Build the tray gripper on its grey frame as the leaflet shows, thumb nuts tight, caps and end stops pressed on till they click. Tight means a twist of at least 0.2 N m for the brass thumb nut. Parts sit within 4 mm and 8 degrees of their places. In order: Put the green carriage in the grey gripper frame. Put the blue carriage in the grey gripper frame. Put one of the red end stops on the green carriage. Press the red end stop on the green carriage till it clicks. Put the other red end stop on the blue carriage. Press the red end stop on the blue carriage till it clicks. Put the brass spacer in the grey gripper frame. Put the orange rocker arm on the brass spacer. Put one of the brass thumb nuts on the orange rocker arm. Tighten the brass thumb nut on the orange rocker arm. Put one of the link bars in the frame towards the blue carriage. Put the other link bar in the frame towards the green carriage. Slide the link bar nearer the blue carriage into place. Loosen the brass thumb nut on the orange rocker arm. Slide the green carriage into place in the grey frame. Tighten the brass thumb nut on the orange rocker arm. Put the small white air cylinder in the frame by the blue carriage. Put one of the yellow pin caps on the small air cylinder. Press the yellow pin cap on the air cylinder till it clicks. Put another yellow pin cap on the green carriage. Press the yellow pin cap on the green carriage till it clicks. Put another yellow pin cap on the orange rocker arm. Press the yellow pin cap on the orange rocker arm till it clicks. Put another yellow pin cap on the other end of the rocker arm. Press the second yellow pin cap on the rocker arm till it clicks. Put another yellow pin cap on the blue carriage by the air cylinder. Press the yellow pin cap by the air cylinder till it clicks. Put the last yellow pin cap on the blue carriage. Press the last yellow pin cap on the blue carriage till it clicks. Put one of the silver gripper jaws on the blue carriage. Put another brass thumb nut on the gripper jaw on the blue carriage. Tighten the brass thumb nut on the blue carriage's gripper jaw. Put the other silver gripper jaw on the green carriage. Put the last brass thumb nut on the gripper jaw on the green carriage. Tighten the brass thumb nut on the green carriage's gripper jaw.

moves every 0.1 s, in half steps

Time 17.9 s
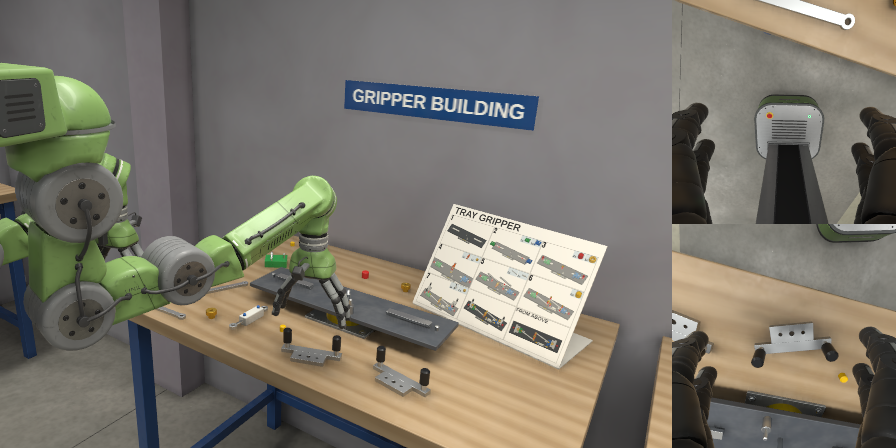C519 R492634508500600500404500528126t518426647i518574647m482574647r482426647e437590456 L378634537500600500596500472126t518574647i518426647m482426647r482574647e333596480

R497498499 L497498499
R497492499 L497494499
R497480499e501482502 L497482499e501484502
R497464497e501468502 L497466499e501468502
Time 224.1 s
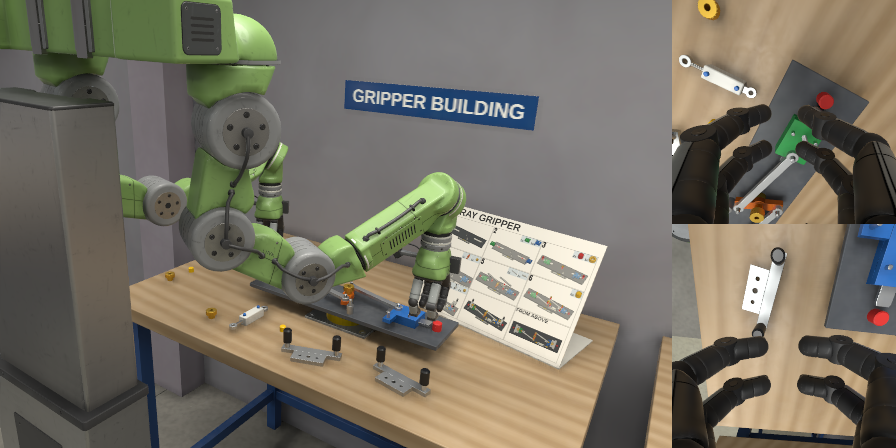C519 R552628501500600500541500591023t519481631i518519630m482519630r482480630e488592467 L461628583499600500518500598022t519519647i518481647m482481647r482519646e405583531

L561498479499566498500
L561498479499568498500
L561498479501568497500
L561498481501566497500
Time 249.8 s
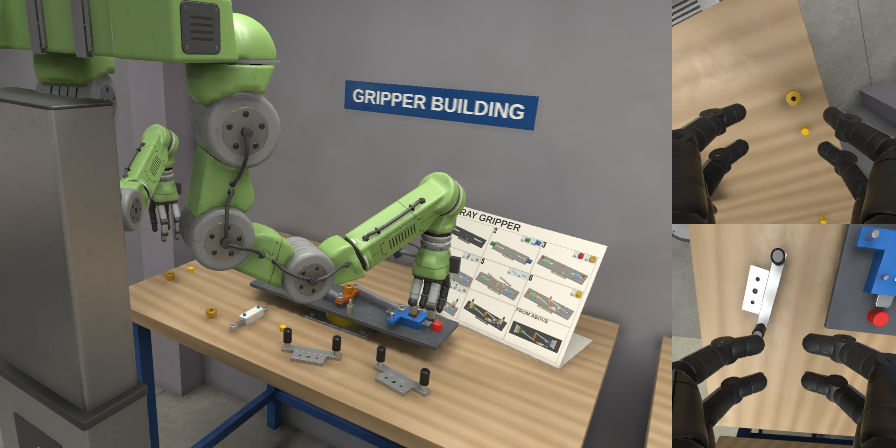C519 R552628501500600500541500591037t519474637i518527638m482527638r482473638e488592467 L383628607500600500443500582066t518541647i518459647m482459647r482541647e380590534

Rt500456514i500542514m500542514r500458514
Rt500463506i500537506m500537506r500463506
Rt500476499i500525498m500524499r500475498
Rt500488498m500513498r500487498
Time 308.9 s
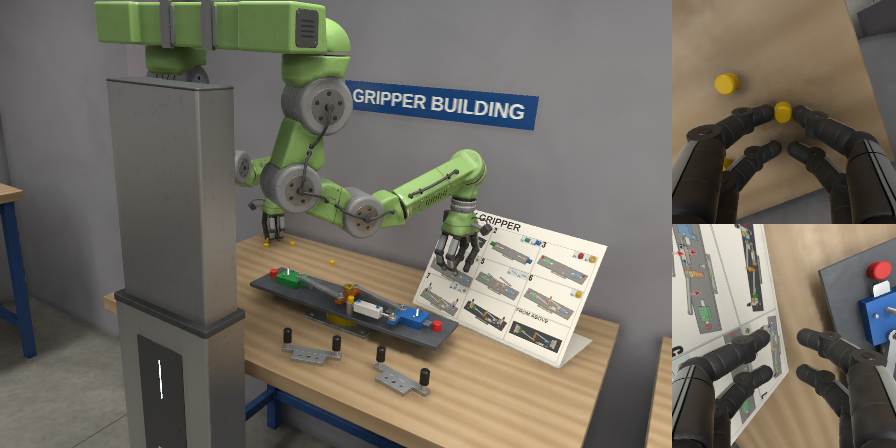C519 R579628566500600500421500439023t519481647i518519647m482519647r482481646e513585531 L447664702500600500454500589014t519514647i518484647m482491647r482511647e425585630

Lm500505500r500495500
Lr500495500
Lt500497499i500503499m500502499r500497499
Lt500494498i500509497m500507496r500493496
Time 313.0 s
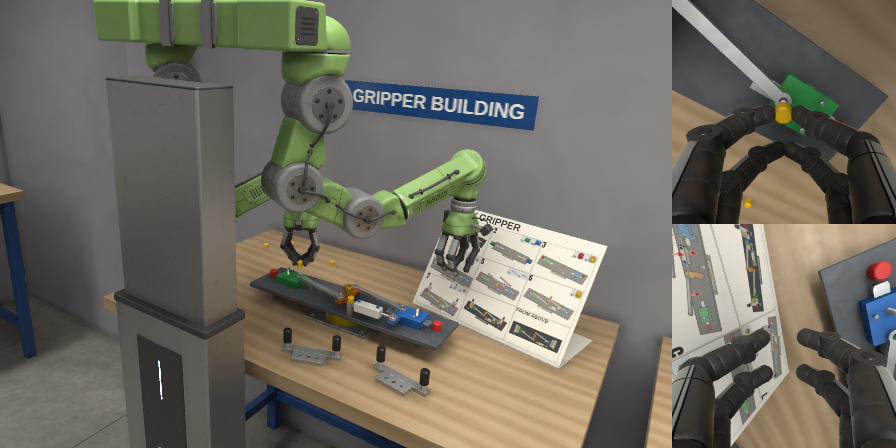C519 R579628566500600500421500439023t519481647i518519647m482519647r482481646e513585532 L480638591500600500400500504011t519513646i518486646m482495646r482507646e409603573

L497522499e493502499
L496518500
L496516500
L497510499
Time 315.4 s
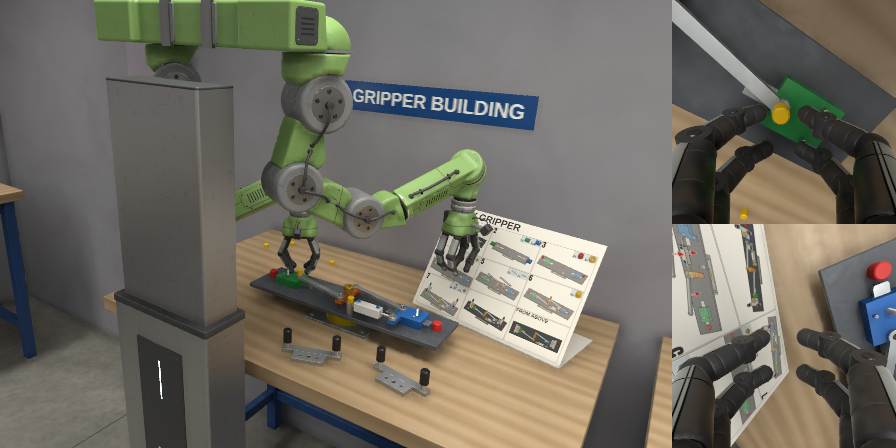C519 R579628566500600500421500439023t519481647i518519647m482519647r482481646e513585532 L479643591500600500400500504025t518519646i518478647m482482646r482518646e408604573

L499488498
L500480500i500502500
L506480500
L513484499
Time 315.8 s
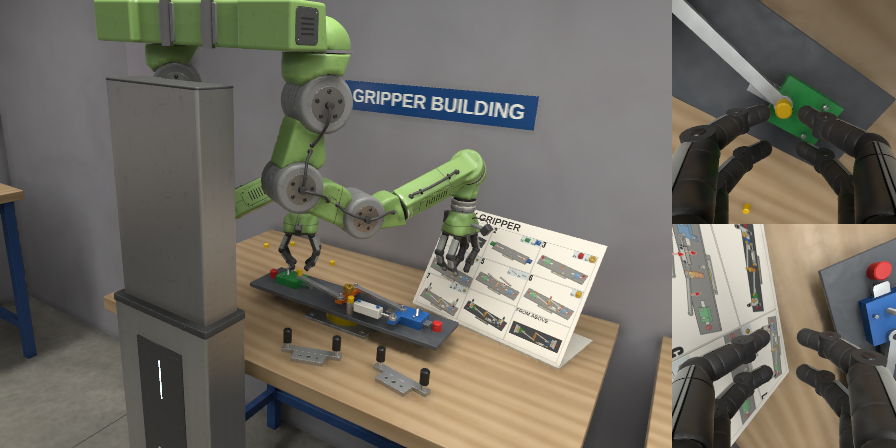C519 R579628566500600500421500439023t519481647i518519647m482519647r482481646e513585532 L480640591500600500400500504022t518519646i518481647m482481646r482519646e409603573

L519492499
L522500500
L513508499
L502512499
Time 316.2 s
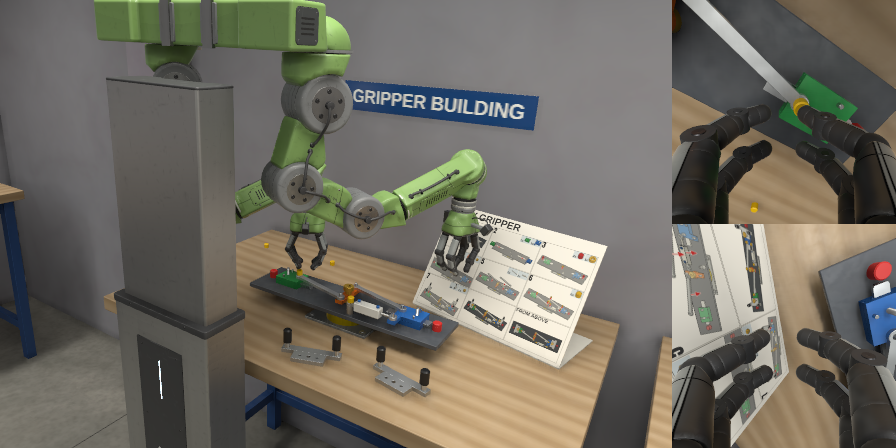C519 R579628566500600500421500439023t519481647i518519647m482519647r482481646e513585532 L484640591500600500400500504022t518519646i518481647m482481646r482519646e413602574

L498514501
L496516500
L494514500500500500500t500500501
Lt500501502
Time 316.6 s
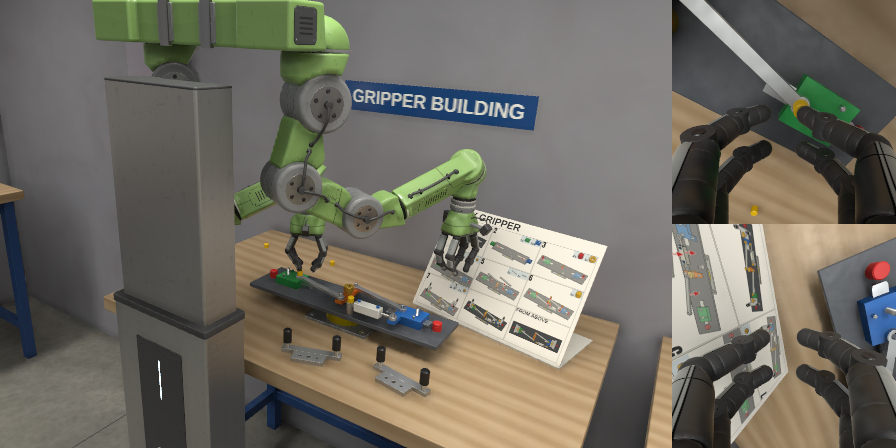C519 R579628566500600500421500439023t519481647i518519647m482519647r482481646e513585532 L484641591500600500400500504021t518517645i518481647m482481646r482519646e413603574

R501500502 L494512500
L492512501t500503503
L492512501
L491510499t500505503
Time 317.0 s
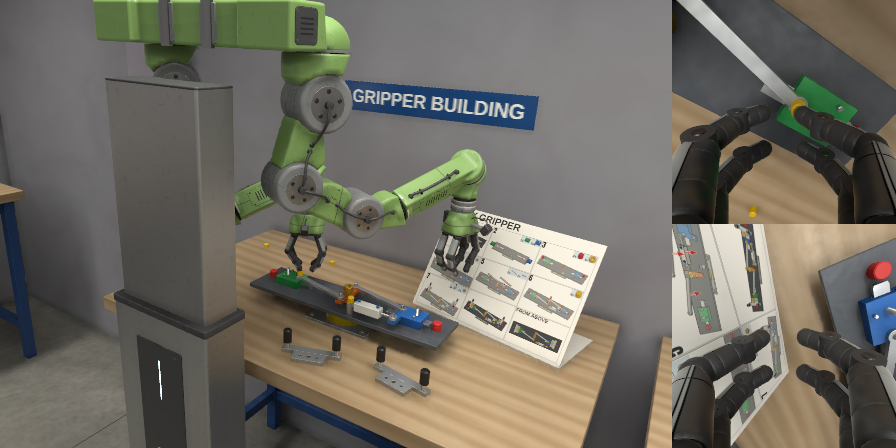C519 R579628566500600500421500439023t519481647i518519647m482519647r482481646e513585532 L483641591499600499400499504019t518516645i518481647m482481646r482519646e413603574

L494500500t500506503
L494488500t500507504
L491486499t500508503
L486490497t500501500
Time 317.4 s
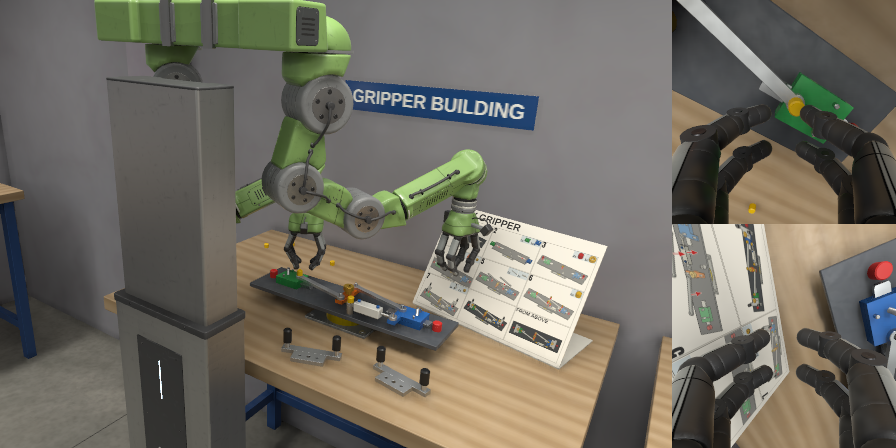C519 R580628566500600500421500439023t519481647i518519647m482519647r482481646e513585532 L483640591500600500400500504025t518522649i518481647m482481646r482519646e412602574

L480502498t500498498
L478510500t500497498
L487520499
L496524500
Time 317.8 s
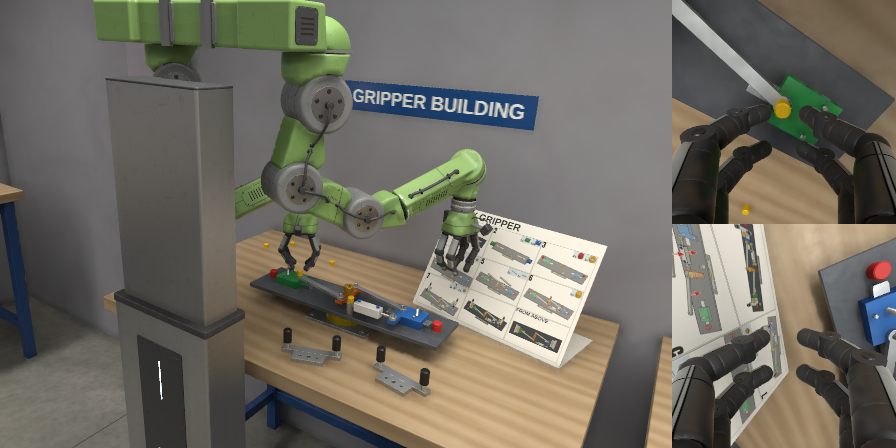C519 R579628566500600500421500439023t519481647i518519647m482519647r482481646e513585532 L479642591500600500400500504023t518520647i518481647m482481646r482519646e408603573

L500516500
hold
hold
hold
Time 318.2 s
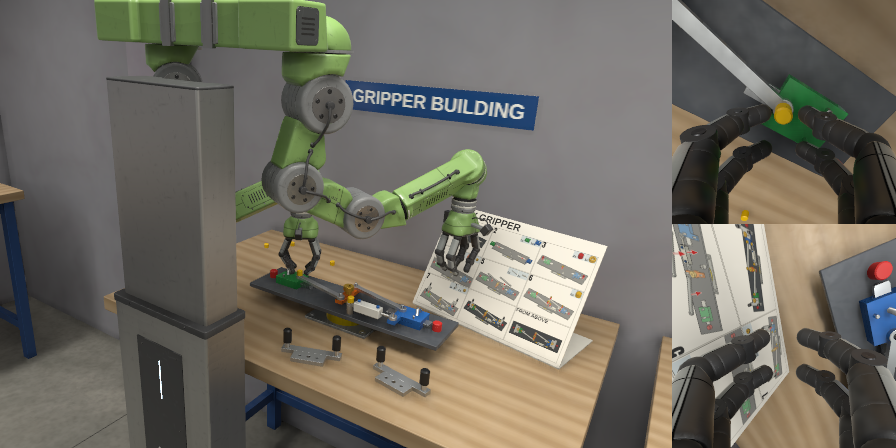C519 R580628566500600500421500439023t519481647i518519647m482519647r482481646e513585532 L480644591500600500400500504023t518519647i518481647m482481646r482519646e408604573

Lt500497500i500503500m500502500r500498500
Lt500495500i500505500m500504500r500496500
Li500505500
Lt500495500i500505500m500504500r500496500
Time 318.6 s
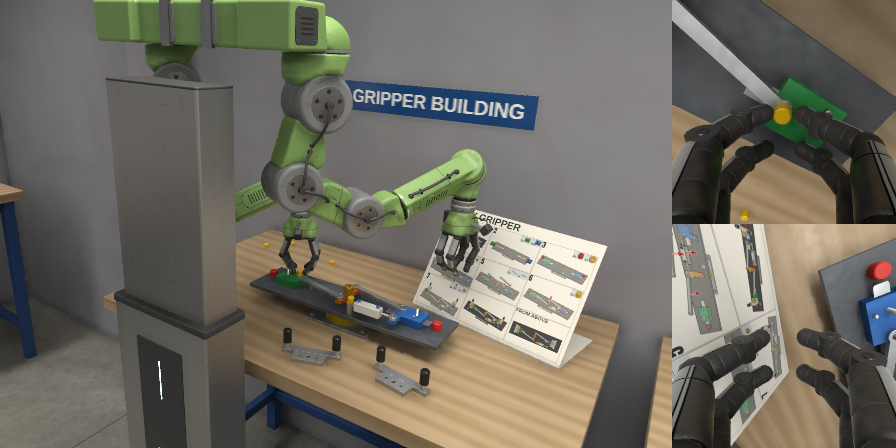C519 R579628566500600500421500439023t519481647i518519647m482519647r482481646e513585532 L480644591500600500400500504015t518515647i518484647m482484646r482516646e408604573

Lt500495500i500500499m500504500r500496500
L496500500t500495500m500504500r500496500
Lt500500499m500504500r500496500
Lm500504500r500496500
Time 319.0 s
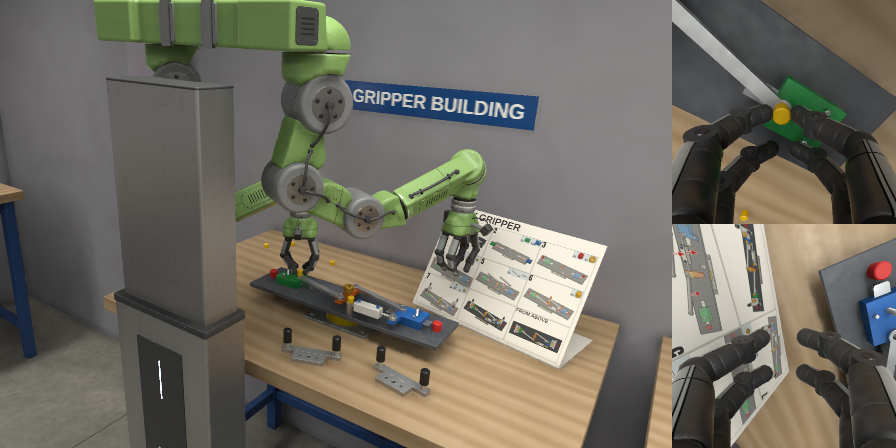C519 R579628566500600500421500439023t519481647i518519647m482519647r482481646e513585532 L479644591500600500400500504014t518512647i518483646m482489646r482512646e408604573

Li500500501m500504500r500496500
Lt500501500m500504500r500496500
Lm500505500r500496500
Li500500499r500495500
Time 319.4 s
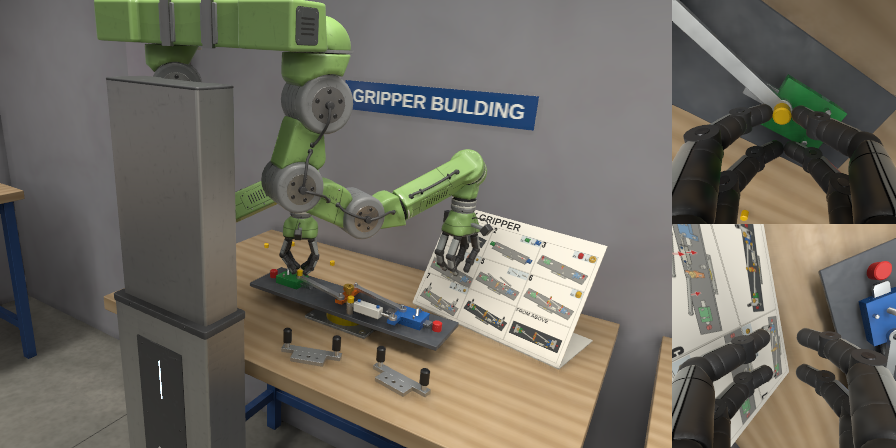C519 R579628566500600500421500439023t519481647i518519647m482519647r482481646e513585532 L479644591500600500400500504016t518514646i518482647m482493647r482508647e408604573

Lt500497499i500507497m500504498r500496498
Lt500492497i500514495m500511494r500489494
Lt500488495i500520492m500517490r500483490
Lt500490496i500517494m500514493r500486493
Lm500514493r500486493
L497494499
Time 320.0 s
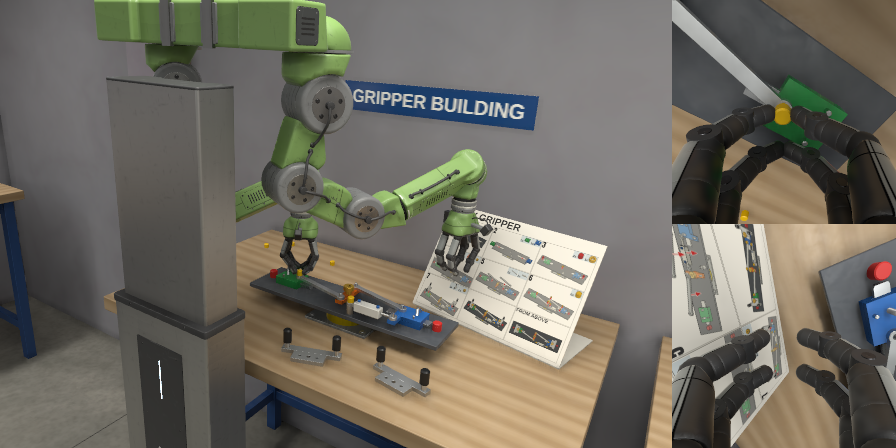C519 R579628566500600500421500439023t519481647i518519647m482519647r482481646e513585532 L479644591500600500400500504011t518512646i518485646m482495645r482506645e408604573

L497492499t500490496i500517493m500515493r500485493
hold
L497494499t500489495i500518492m500516492r500484492
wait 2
Lt500492496i500514494m500512494r500488494
Lt500497499i500505498m500504498r500496498
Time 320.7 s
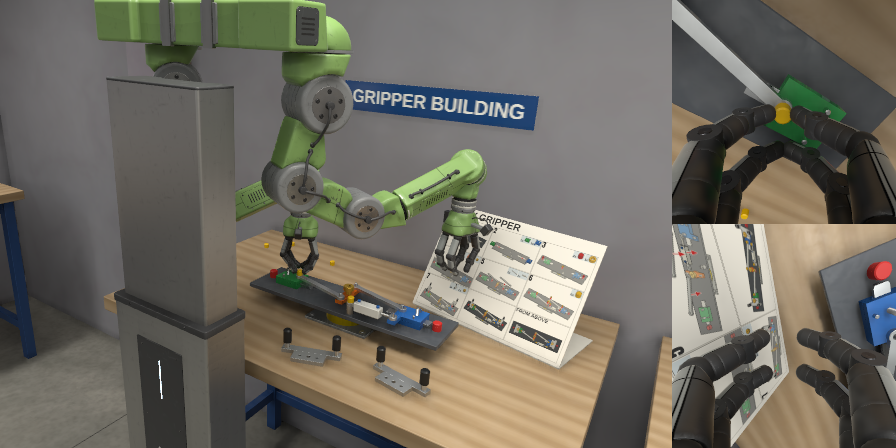C519 R579628566500600500421500439023t519481647i518519647m482519647r482481646e513585532 L479643591500600501400500504011t518512646i518485646m482495646r482506646e408604573

Lt500501500i500499500m500499500r500501500
Lt500501500m500499500r500501500
Lt500502500i500498500m500498500r500502500
Lt500503500i500498500m500498500r500502500
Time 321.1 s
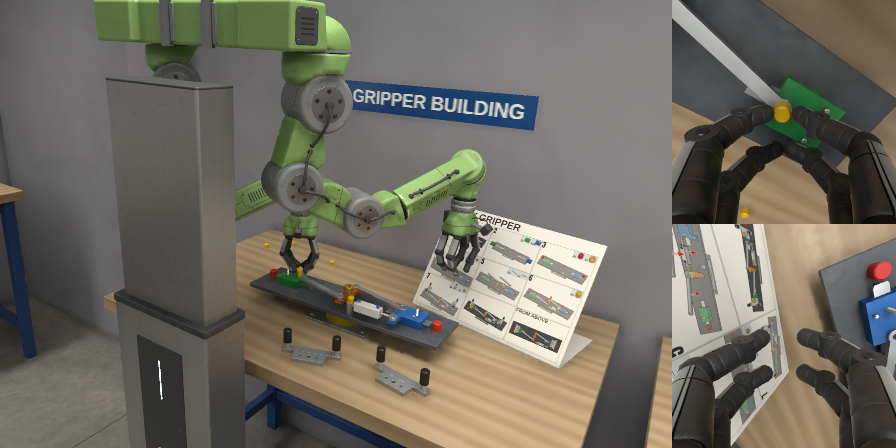C519 R579628566500600500421500439023t519481647i518519647m482519647r482481646e513585532 L479643591500600500400500504015t518514646i518483647m482493646r482508646e408604573

Lt500506500i500494500m500493500r500507500
Lt500504500m500489500r500510500
Li500497500
Li500501500r500506501
